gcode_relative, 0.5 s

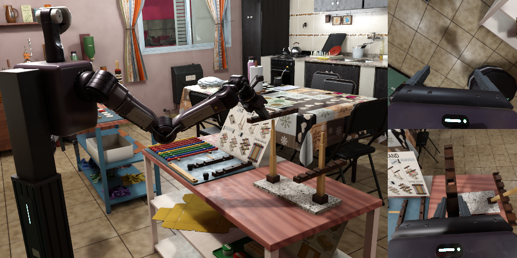R 576 -644 335, 62 -26 -74, -39 -92 0, 27. L 386 462 66, 13 9 -99, 0 -100 -9, 110. Base. Camera -843 -1263 725, 79 55 -27, 56 -83 -5

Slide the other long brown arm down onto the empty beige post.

T1 G91 G1 X-1.4 Y2.6 Z-37.4 A0.4 B-0.5 C0.0 S0.4
